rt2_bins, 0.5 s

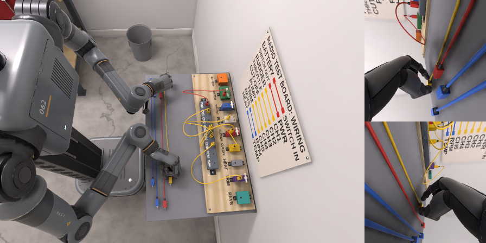R 423 -192 20, 6 -76 -65, 98 -9 19, 8, tips 17 29 124, 25 63 125, 6 44 75, -13 40 66. L 409 263 18, 0 77 -63, -98 -13 -16, 7, tips 17 -30 124, 25 -63 125, 6 -44 75, -13 -40 67. Base. Camera 418 -299 850, 7 38 -92, 100 -7 5

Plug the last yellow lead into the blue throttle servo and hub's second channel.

0 127 128 126 128 128 128 245 129 131 128 128 125 128 128 128 128 128 128 128 128 128 127 128 128 128 245 128 125 128 128 129 129 128 128 128 128 128 128 128 128 128
